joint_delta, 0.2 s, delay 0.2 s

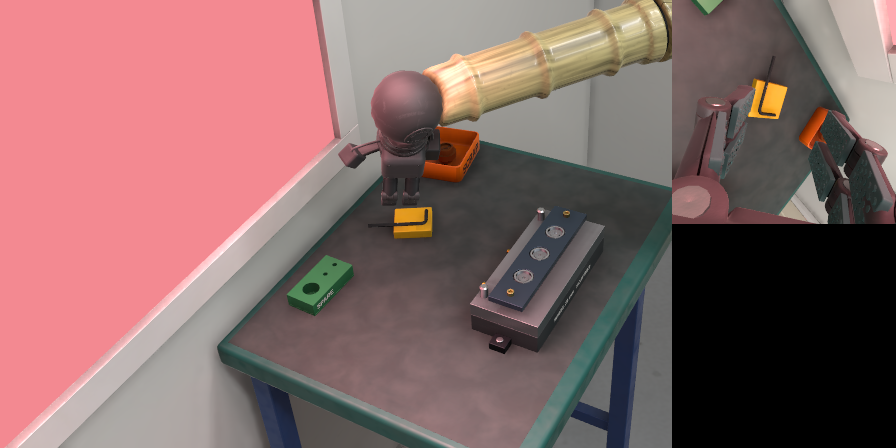R joints 115 10 76 76 82 92 -160, 902 60 956, 45 -32 -83, 54 -64 54, 60. Torso joints 402. Camera 120 808 1746, 61 -48 -62, -69 -71 -13

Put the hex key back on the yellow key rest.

done
